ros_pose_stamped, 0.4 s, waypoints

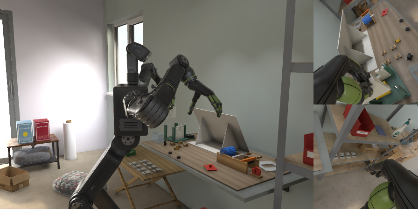R 326 -330 386, 0 0 -100, 94 -34 0, 96, tips 15 -12 123, 21 106 124, 4 106 125, -13 107 122, -28 104 102. L 268 655 253, 2 0 -100, -64 77 -1, 4, tips 14 -35 124, 24 -54 126, 5 -55 125, -10 -42 56, -22 -42 51. Base. Camera 84 -1394 571, 4 99 -14, 100 -4 0
right_pose: {position: {x: 0.3260, y: -0.3298, z: 0.3864}, orientation: {x: -0.819, y: -0.574, z: 0.001, w: 0.002}}
right_gripper: {position: 0.0960}
right_thumb: {thumb_x: 0.0150, thumb_y: -0.0121, thumb_z: 0.1231}
right_index: {index_x: 0.0211, index_y: 0.1057, index_z: 0.1242}
right_middle: {middle_x: 0.0040, middle_y: 0.1063, middle_z: 0.1253}
right_ring: {ring_x: -0.0125, ring_y: 0.1067, ring_z: 0.1216}
right_little: {little_x: -0.0281, little_y: 0.1044, little_z: 0.1022}
left_pose: {position: {x: 0.2680, y: 0.6553, z: 0.2533}, orientation: {x: -0.338, y: 0.941, z: -0.003, w: 0.010}}
left_gripper: {position: 0.0041}
left_thumb: {thumb_x: 0.0142, thumb_y: -0.0355, thumb_z: 0.1243}
left_index: {index_x: 0.0236, index_y: -0.0541, index_z: 0.1257}
left_middle: {middle_x: 0.0054, middle_y: -0.0550, middle_z: 0.1253}
left_ring: {ring_x: -0.0100, ring_y: -0.0423, ring_z: 0.0561}
left_little: {little_x: -0.0219, little_y: -0.0417, little_z: 0.0505}
base: {forward: 0.0000, left: 0.0000, turn_left: 0.000}

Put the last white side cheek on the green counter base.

right_pose: {position: {x: 0.3268, y: -0.3277, z: 0.3870}, orientation: {x: -0.819, y: -0.574, z: 0.001, w: 0.002}}
right_thumb: {thumb_x: 0.0149, thumb_y: -0.0120, thumb_z: 0.1231}
right_index: {index_x: 0.0211, index_y: 0.1056, index_z: 0.1243}
right_ring: {ring_x: -0.0126, ring_y: 0.1067, ring_z: 0.1216}
left_pose: {position: {x: 0.2645, y: 0.6490, z: 0.2365}, orientation: {x: -0.342, y: 0.939, z: -0.012, w: 0.014}}
left_gripper: {position: 0.0000}
left_thumb: {thumb_x: 0.0181, thumb_y: -0.0639, thumb_z: 0.1119}
left_index: {index_x: 0.0206, index_y: -0.0393, index_z: 0.1197}
left_middle: {middle_x: 0.0050, middle_y: -0.0420, middle_z: 0.1183}
left_ring: {ring_x: -0.0105, ring_y: -0.0418, ring_z: 0.0567}
left_little: {little_x: -0.0213, little_y: -0.0413, little_z: 0.0508}
base: {forward: -0.0001, left: -0.0002, turn_left: 0.000}
